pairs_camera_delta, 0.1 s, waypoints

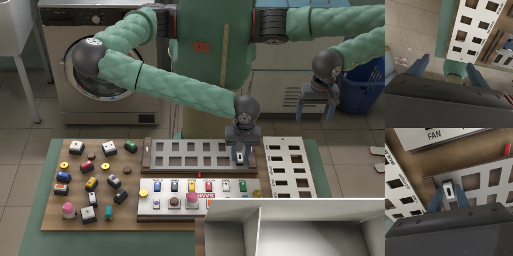R 159 96 1624, -2 73 68, -100 0 -2, 32. L 396 -37 1589, -2 73 69, -100 0 -2, 90. Base. Camera 1232, 2 -73 -68

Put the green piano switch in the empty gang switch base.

R: position x=-4 y=-11 z=-10 rotation rx=+0.0 ry=+0.0 rz=-0.1 | L: position x=+0 y=+0 z=+0 rotation rx=-0.5 ry=+0.1 rz=+0.4 | base forward=+0 left=+1 turn_left=+0.0
